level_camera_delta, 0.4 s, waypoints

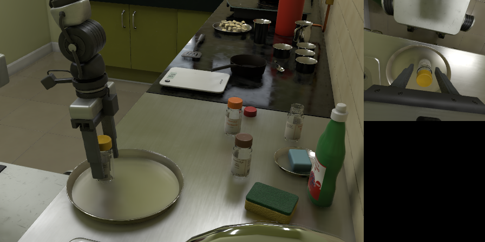R -152 506 729, 10 99 -2, 21 0 98, 72. Camera 556, 1 48 88, 100 -3 0

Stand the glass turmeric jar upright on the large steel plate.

R514409510500499498500
